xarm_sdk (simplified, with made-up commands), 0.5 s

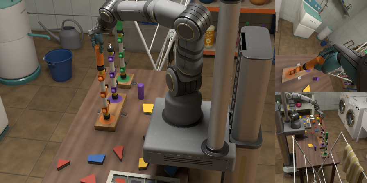R 390 -126 374, 0 0 -100, 67 -75 0, 21, tips 13 23 104, 21 57 105, 5 56 105. Base. Camera -20 1079 1069, 18 -79 -58, -98 -19 -4
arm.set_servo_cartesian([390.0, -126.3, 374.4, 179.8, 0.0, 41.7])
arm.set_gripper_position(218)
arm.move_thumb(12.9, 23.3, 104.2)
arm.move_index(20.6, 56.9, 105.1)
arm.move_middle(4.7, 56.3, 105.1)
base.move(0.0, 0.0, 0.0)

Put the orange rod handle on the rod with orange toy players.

arm.set_servo_cartesian([391.8, -125.6, 372.2, 179.8, -0.1, -24.6])
arm.set_gripper_position(61)
arm.move_thumb(15.9, 56.3, 89.2)
arm.move_index(17.5, 37.9, 98.2)
arm.move_middle(4.7, 40.3, 98.1)
base.move(0.0, -0.2, 0.0)
